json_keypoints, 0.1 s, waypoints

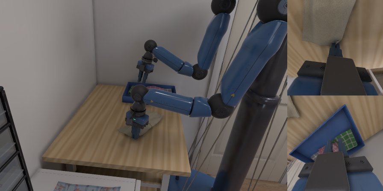R 458 -292 137, 17 -3 -99, 85 -51 16, 22. L 480 114 20, 4 -3 -100, -85 53 -5, 2. Base. Camera 480 828 583, -3 -90 -44, -100 0 6
{"right": {"points": [437.8, -288.8, 255.4, 440.4, -281.8, 133.8, 475.9, -303.1, 140.6]}, "left": {"points": [475.2, 117.3, 140.3, 470.3, 119.7, 19.9, 489.0, 108.0, 21.0]}, "base": [0.0, 0.0, 0.000]}

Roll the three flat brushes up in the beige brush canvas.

{"right": {"points": [437.6, -288.0, 255.3, 440.2, -281.0, 133.7, 475.7, -302.4, 140.5]}, "left": {"points": [474.2, 131.3, 140.4, 469.1, 134.4, 20.0, 488.4, 122.0, 21.1]}, "base": [-0.1, 0.0, 0.000]}
